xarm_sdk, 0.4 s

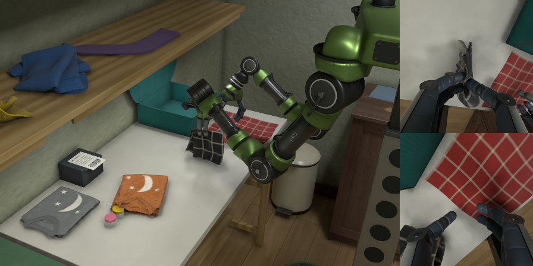R 557 -213 102, 0 0 -100, -70 -71 0, 36, tips 0 -27 145, 12 26 147, -12 26 147. L 580 -21 124, 4 -14 -99, 26 -95 15, 0, tips 0 8 141, 12 -9 144, -12 -9 144. Base. Camera -133 1438 1040, 39 -78 -49, -89 -46 3
right.set_servo_cartesian([557.0, -212.5, 101.7, 180.0, 0.2, -44.4])
right.set_gripper_position(241)
right.move_thumb(0.0, -26.8, 145.5)
right.move_index(11.5, 26.2, 146.9)
right.move_middle(-11.5, 25.9, 146.7)
left.set_servo_cartesian([580.1, -20.9, 124.4, 171.6, 0.1, 15.4])
left.set_gripper_position(0)
left.move_thumb(0.0, 8.1, 141.4)
left.move_index(11.5, -8.6, 144.0)
left.move_middle(-11.5, -9.3, 144.2)
base.move(0.0, 0.0, 0.0)

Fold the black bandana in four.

right.set_servo_cartesian([556.7, -212.1, 101.8, 179.9, 0.2, -44.4])
right.set_gripper_position(242)
right.move_thumb(0.0, -26.6, 145.5)
right.move_index(11.5, 26.3, 146.8)
right.move_middle(-11.5, 25.6, 146.7)
left.set_servo_cartesian([573.9, -1.2, 95.2, 165.5, 0.2, 15.4])
left.move_thumb(0.0, -6.0, 134.3)
left.move_index(11.5, 3.3, 138.9)
left.move_middle(-11.5, 2.6, 139.0)
base.move(0.0, 0.1, 0.0)
